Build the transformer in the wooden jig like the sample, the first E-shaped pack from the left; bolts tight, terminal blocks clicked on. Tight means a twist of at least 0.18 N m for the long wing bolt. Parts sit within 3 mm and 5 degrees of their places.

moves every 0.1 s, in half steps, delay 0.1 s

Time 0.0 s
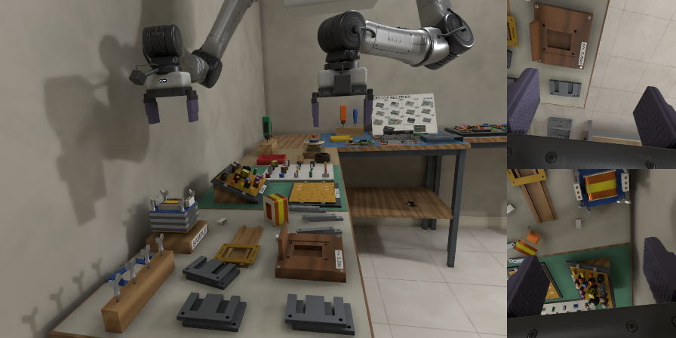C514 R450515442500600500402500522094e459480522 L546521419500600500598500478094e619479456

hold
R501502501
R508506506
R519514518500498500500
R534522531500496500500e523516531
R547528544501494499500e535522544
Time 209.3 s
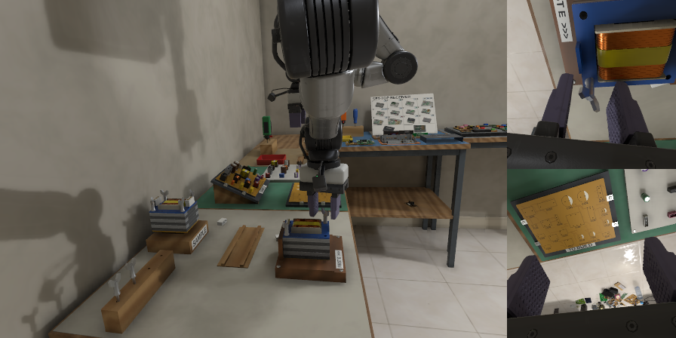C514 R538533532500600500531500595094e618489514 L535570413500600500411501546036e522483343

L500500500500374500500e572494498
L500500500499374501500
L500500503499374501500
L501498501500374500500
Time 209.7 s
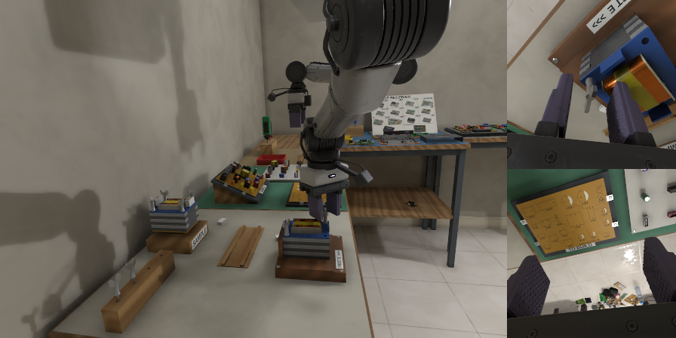C514 R538533532500600500531500595094e618490514 L535570412501600500414501449036e537482342

L500500500501374501500e591488522
L499500499499374501500
L500500500499374501500
L501500501500374500500
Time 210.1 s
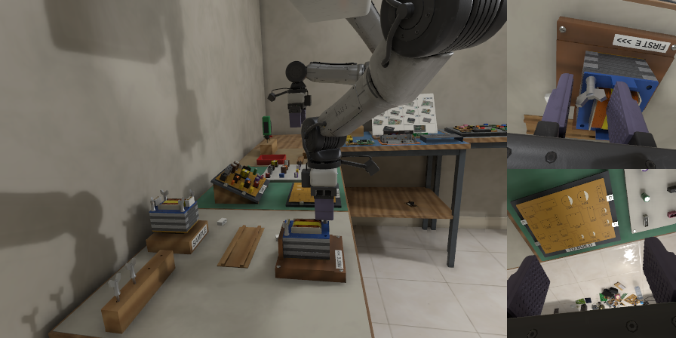C514 R538533532500600500531500595094e618490514 L535570412500600500486500401036e556480347

L501500501500376500500e604486567
L500500500500376500500
L499500501499374501464e596486597
L501500501499374501500
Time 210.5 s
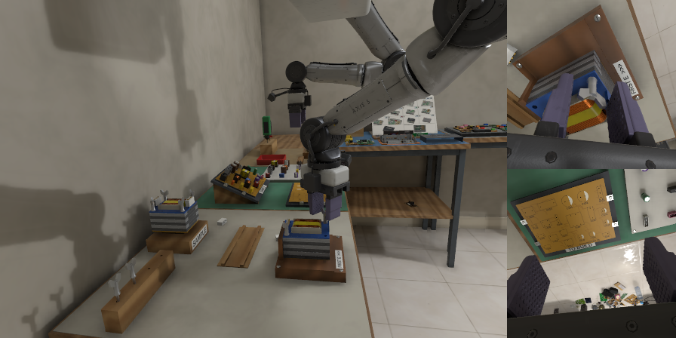C514 R538533532500600500531500595094e618490514 L535570412501600500569500427036e578477361

L501500501499390501500
L501500501500472500500e519496526
L499500501500562500500
L493498496500612503500e423514391
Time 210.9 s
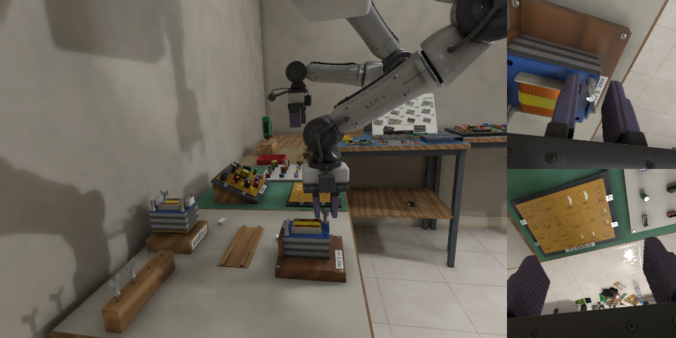C514 R539533533500600500531500595094e618490514 L536570413501600500599499484021e591475378

L497498500501624501500e408514392
L497498500500626500500
L497498500500626500500
L497498500500624500500e391514430
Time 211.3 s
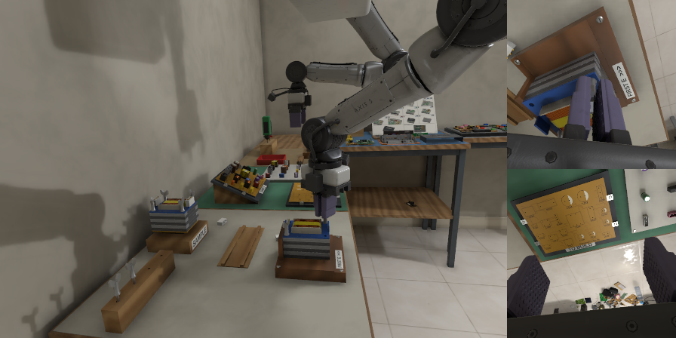C514 R538533532500600500531500595094e618490514 L535570413500600500565500424007e574478358

L497498500500624500500
L497498500500626500500
L497498500500626500500
L497498500500626500500
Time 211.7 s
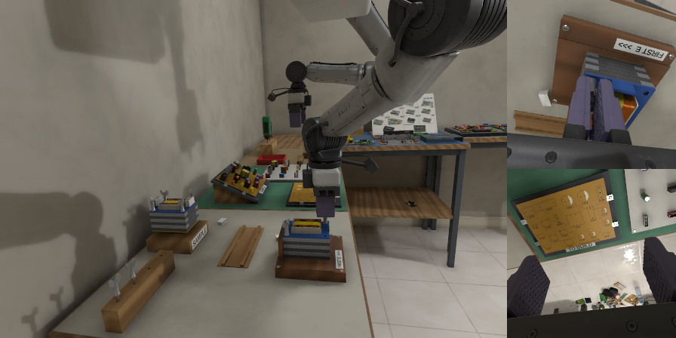C514 R538533532500600500531500595094e618490514 L535570412500600500475500403007e554480346

L499498501500626500500
L499498501500626500500
L499498501501626499500e410508494
L499498501501626499500
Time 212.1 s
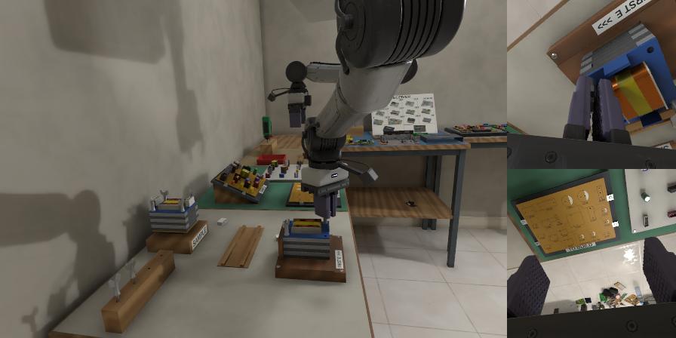C514 R538533532500600500531500595094e618490514 L535570412500600500416500446007e537482342

L499498501500626500500
L499498501500628500500
L499498501500620500500
L499498501500580500500
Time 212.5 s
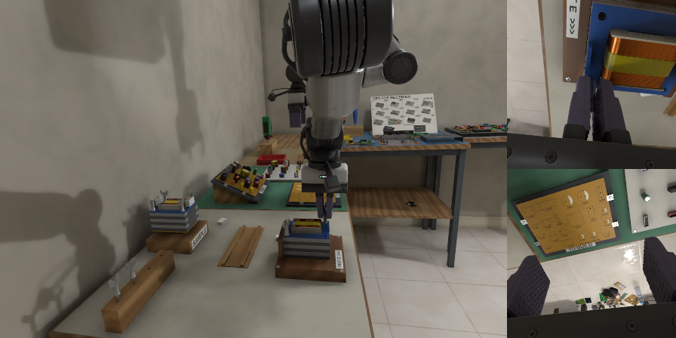C514 R538533532500600500531500595094e618490514 L535570412500600500407500538008e521484343

L499498501500536500500
hold
hold
L499498501500506500529
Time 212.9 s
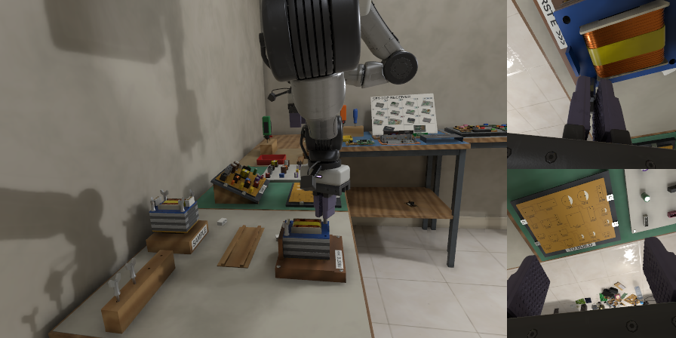C514 R538533532500600500531500595094e618490514 L535570412500600500424500566008e516484344

hold
hold
hold
L502500496500502500500
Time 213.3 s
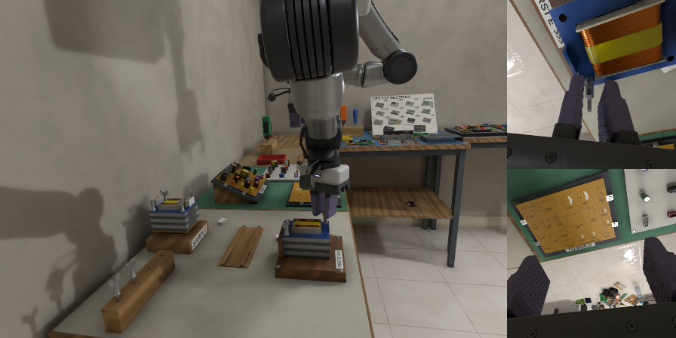C514 R538533532500600500531500595094e618490514 L535570413500600500426500567018e516484344

L500500497
hold
hold
hold
L496480498
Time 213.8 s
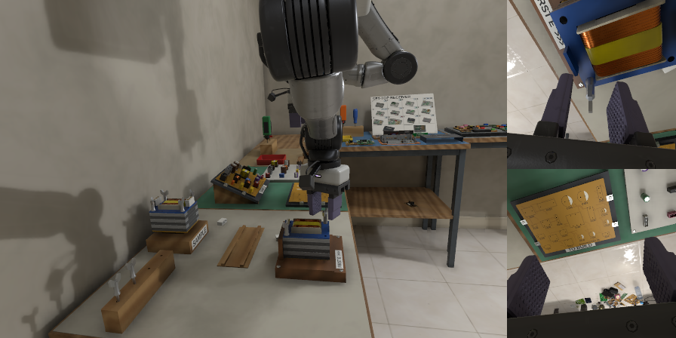C514 R538533532500600500531500595094e618490514 L535570413500600500426500568037e516484343

L489464497500498500500
L465466486500494500500
L437482476500490500500
L413492469500488500500
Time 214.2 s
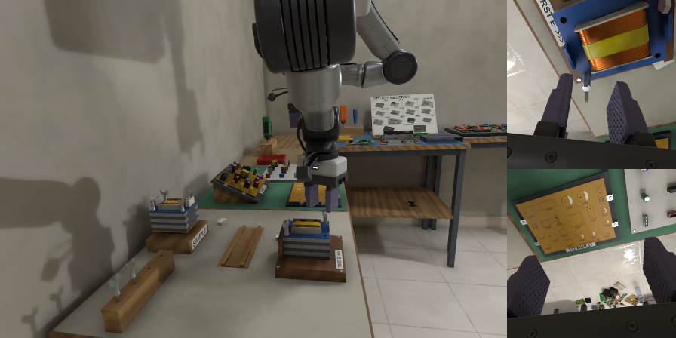C514 R538533532500600500531500595094e618490514 L532565411500600500425500566037e514481341

L402496465500486500500
L399500465500484500500
L398500467500484500500
L399500465500484500500
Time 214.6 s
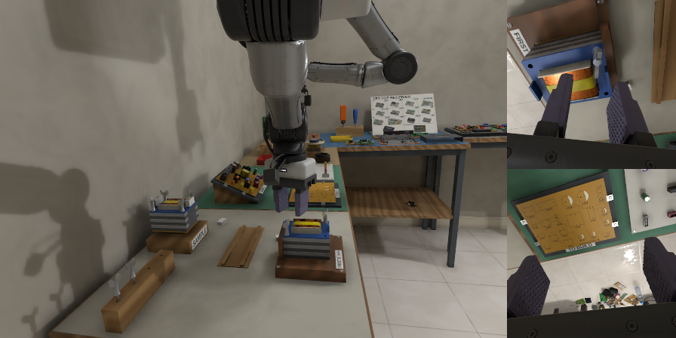C514 R538533532500600500531500595094e618490514 L516563405500600500420500560037e505474336

L399500462500484500500
L399502462500484500500
L398502464500484500500
L399502465500484500500
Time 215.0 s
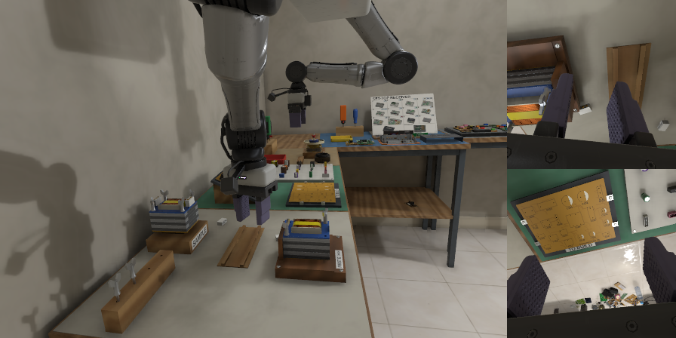C514 R538533532500600500531500595094e618490514 L492564397500600500413500549037e497467333

L399500465499486501500
L399502465499486501500
L397502465500484500500
L398502464500484500500
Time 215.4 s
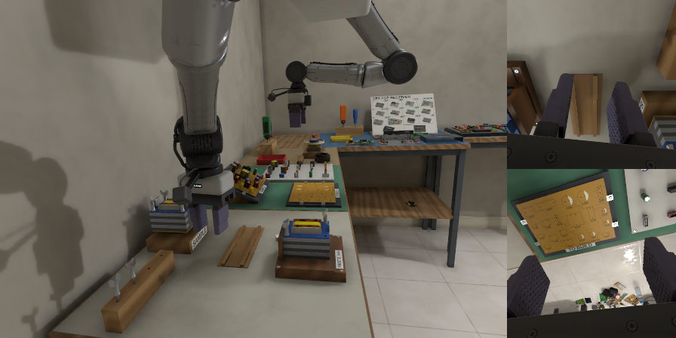C514 R538533532500600500531500595094e618490514 L472564390500600500408500539037e491462333

L398500464500484500500
L402500465500486500500
L405500468500486500500
L422502472500488500500
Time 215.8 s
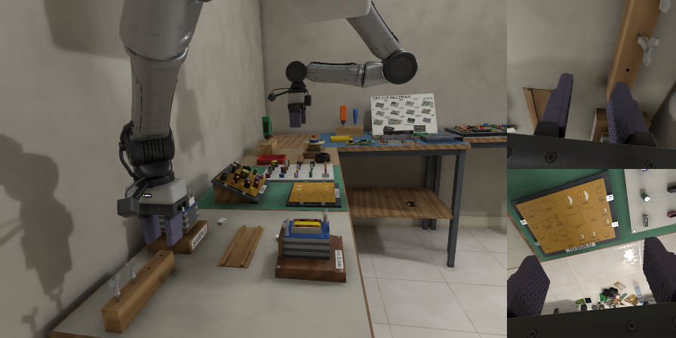C514 R538533532500600500531500595094e618490514 L451564382501600500404501528037e485461335

L443502480500490503500e480500513
L471500489
hold
hold
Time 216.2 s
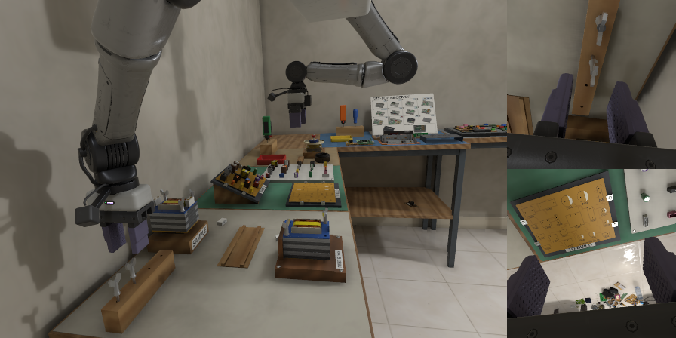C514 R538533532500600500531500595094e618489514 L438564378500600500402500522037e481461337

hold
L500520500500500500481
L500540500
L501552501
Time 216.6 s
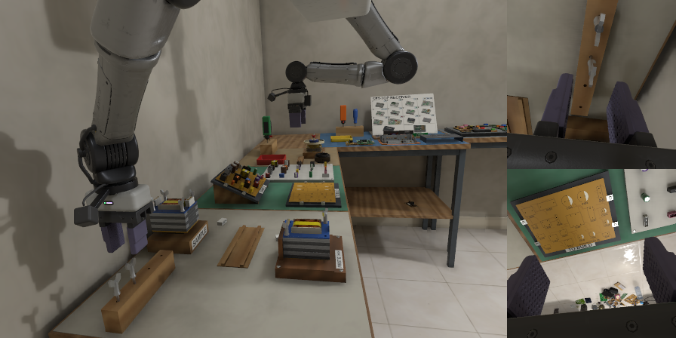C514 R538533532500600500531500595094e618489514 L438565378500600500402500522037e481462338

L501544501
L500528500
hold
hold
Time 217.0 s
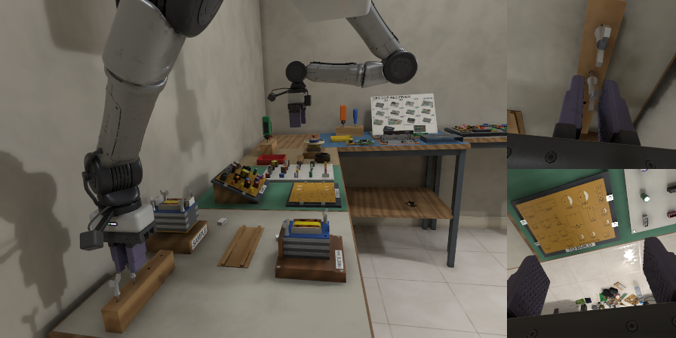C514 R538533532500600500531500595094e618489514 L438574378500600500402500522018e481468342

L500498500500500500483
hold
hold
hold
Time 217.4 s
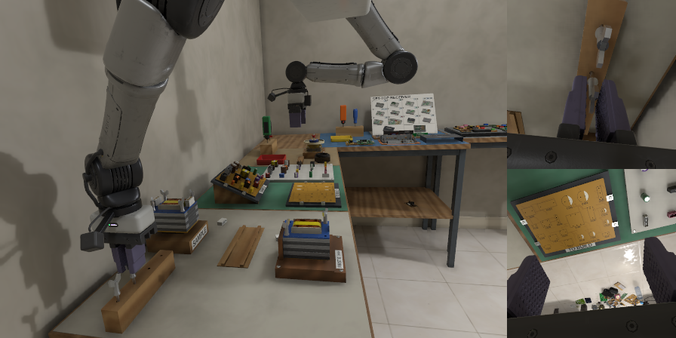C514 R538533532500600500531500595094e618489514 L438575378500600500402500522009e481468342

hold
hold
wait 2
L500478500
L500456500
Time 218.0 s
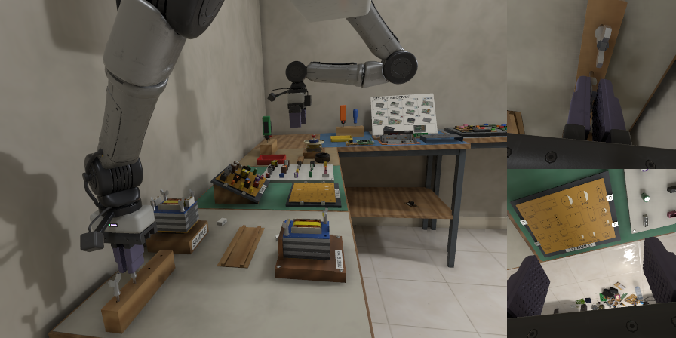C514 R538533532500600500531500595094e618489514 L438574378500600500402500522007e481468342

L500442497500498500500
L506444500499494499500
L526458514500474500500
L546472526501450499500
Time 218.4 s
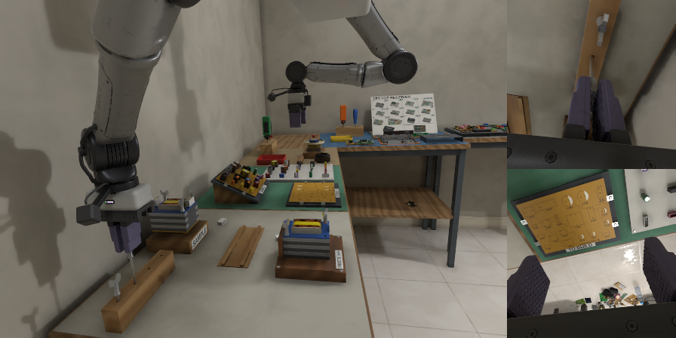C514 R538533532500600500531500595094e618489514 L439564378500600500402500520007e481461337

L567484534501432499500
L572488537500422500500
L575490537501418501500
L576490538501418501500
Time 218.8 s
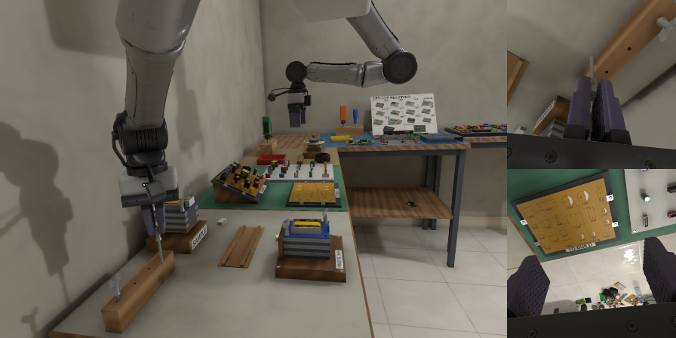C514 R538533532500600500531500595094e618489514 L452559385500600500405500470007e486460334

L576490538500418500500
L576490538500416500500
L575488537500416500500
L575488537500416500500
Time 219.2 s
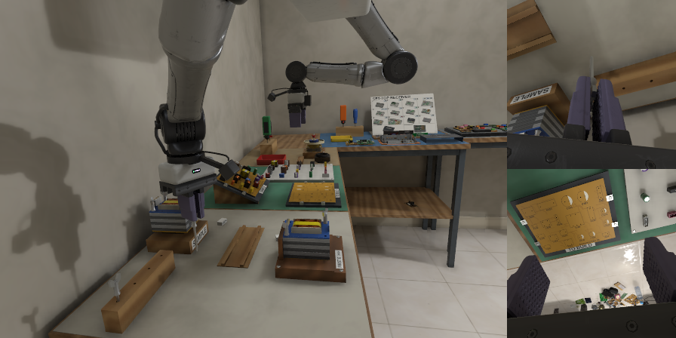C514 R538533532500600500531500595094e618489514 L468557393499600500437499422007e494463332

L575490540499418501500
L576490538499418501500
L576490538500418500500
L575488537500418500500
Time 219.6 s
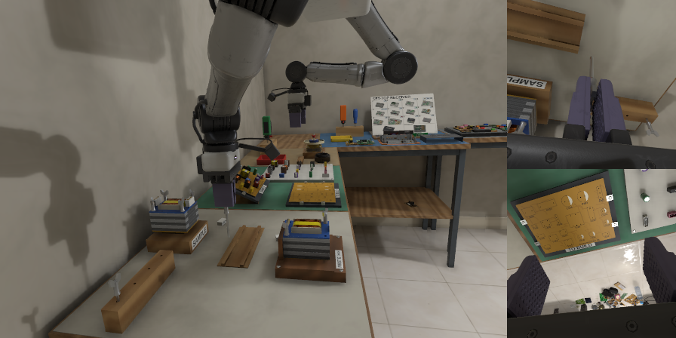C514 R538533532500600500531500595094e618489514 L483555401499600498491498400007e505469333

L575490537499418501500e570536517
L576490538499416501500
L576490538499416501500
L575488537500418500500
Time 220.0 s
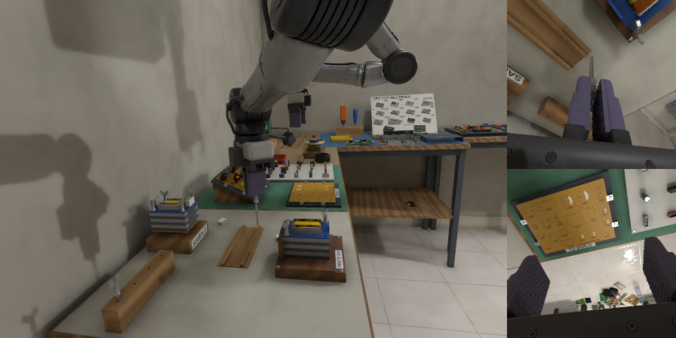C514 R538533532500600500531500595094e618489514 L499553408500600497548498412007e520476336

L571492535500424500500
L564498531499432499500e591522536
L549516523499448499500e570518534
L531528515500466500500e547514527
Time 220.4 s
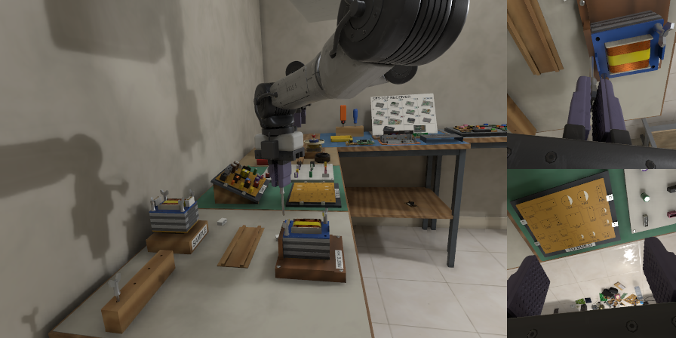C514 R538533532500600500531500595094e618489514 L513551415502600497585497447007e540482343

L515522508500484500500e523508516
L506508503e508502506
hold
hold
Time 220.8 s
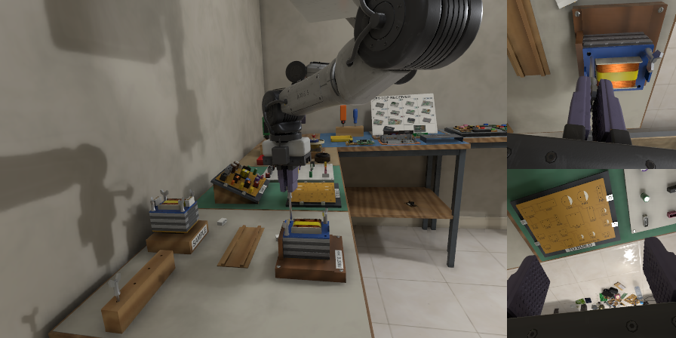C514 R538533532500600500531500595094e618490514 L516555417502600497590497457007e546484347

L500506500503500503500
L499510499505500506500
L499512499
L500510500
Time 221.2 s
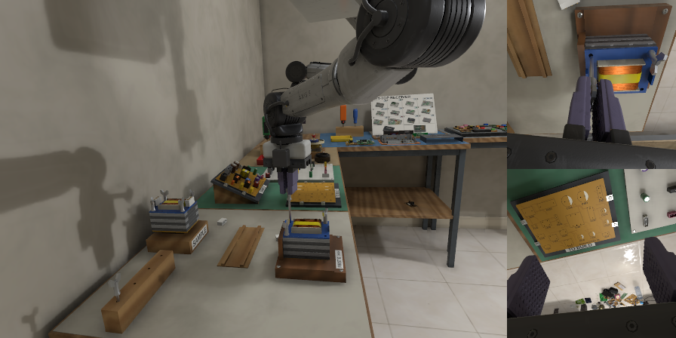C514 R538533532500600500531500595094e618489514 L516556417500600499590499457007e547483346

L500508503
hold
hold
hold
L500514500
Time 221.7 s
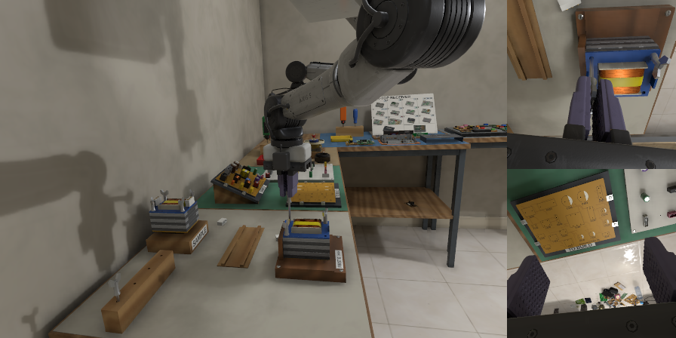C514 R538533532500600500531500595094e618489514 L516558417500600499590500457007e547484347

L500530500
L500538500
L500536500e494510508
L500534500e494510508
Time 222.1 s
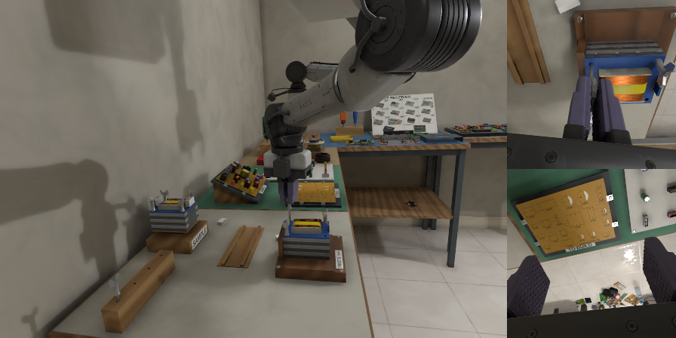C514 R538533532500600500531500595094e618489514 L516563417500600499590500457007e547485348

L499530499e495508510
L500522500e498506507
L500514500
hold
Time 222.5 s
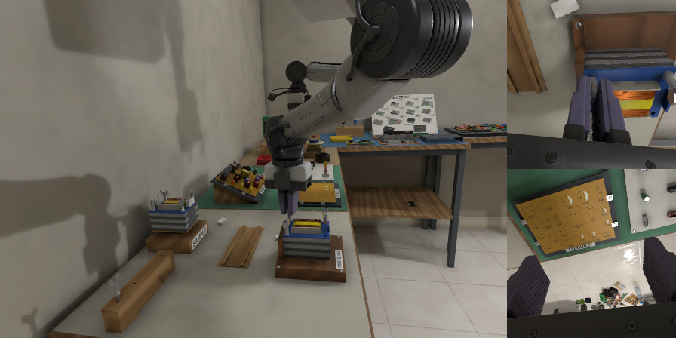C514 R538533532500600500531500595094e618489514 L516569417500600499590500457007e546487350

L500504500
hold
hold
L500504500500546500500
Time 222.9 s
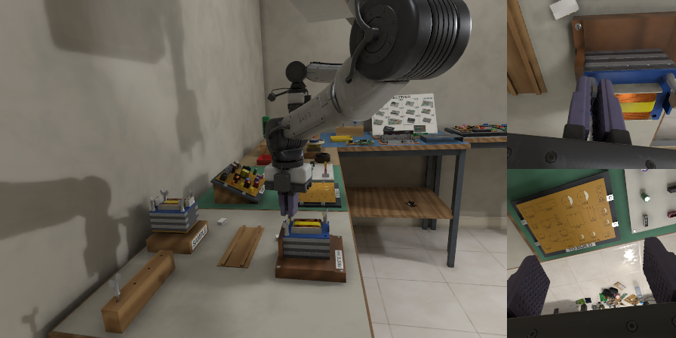C514 R538533532500600500531500595094e618490514 L516569417500600499590500457007e546487350

L500504500500594500500
L500504500500620500500e405494474
L500504500500622500500
L500504500500622500500
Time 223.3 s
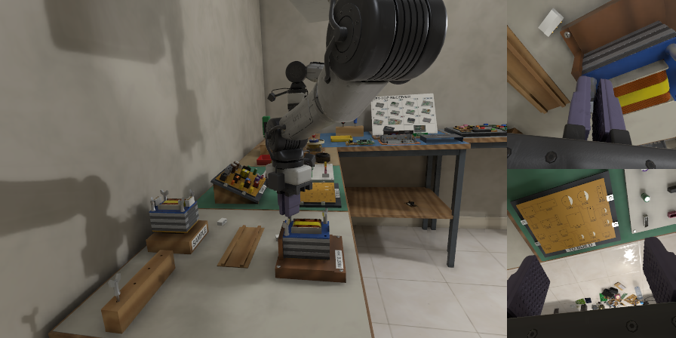C514 R538533532500600500531500595094e618489514 L516569417499600500557500418007e535486346

L500504500500624500500
L500504500500624500500e418494497
L500504500499624499500
L500502500499622499500
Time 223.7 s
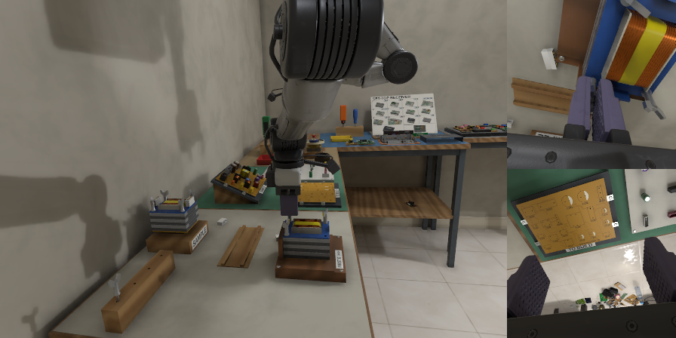C514 R538533532500600500531500595094e618489514 L516569417499600501486501401007e518485344

L500502500500624500500
L500502500500624500500
L500502500499624501500e431496517
L500502500499624501500
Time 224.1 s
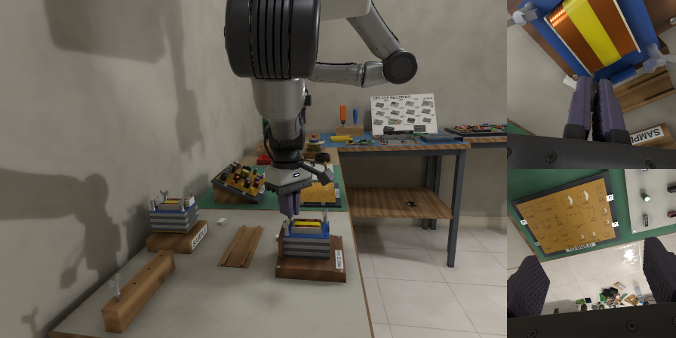C514 R538533532500600500531500595094e618489514 L516570417500600501411500455007e505484345

L500502500497624500500
L500502500497624500500
L500502500500624500500
L500502500500624500500e439494532
